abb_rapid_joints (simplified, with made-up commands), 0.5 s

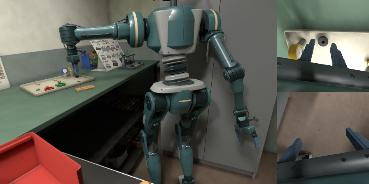R joints -42 7 27 56 10 -31 57, -155 -444 494, -27 -21 -94, -96 -5 29, 110. L joints 95 100 -101 93 89 -84 -71, 306 596 950, 0 0 -100, -89 -45 0, 39. Torso joints 424. Base. Camera -870 368 1181, 93 -16 -34, -19 -98 -5
T_ROB_R: MoveAbsJ [-41.8,6.6,26.6,55.7,10.2,-30.8,57.0], v10, fine, tool0;
T_ROB_R: g_MoveTo 110.0;
T_ROB_L: MoveAbsJ [94.7,100.5,-101.1,92.9,88.6,-83.7,-70.8], v10, fine, tool0;
T_ROB_L: g_MoveTo 39.2;
Set_torso [423.9];
Set_base [0.0,0.0,0.0];

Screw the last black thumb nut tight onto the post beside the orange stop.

T_ROB_L: MoveAbsJ [93.6,100.2,-102.4,92.5,89.0,-81.2,-71.3], v20, fine, tool0;
Set_base [-0.1,-0.1,0.0];
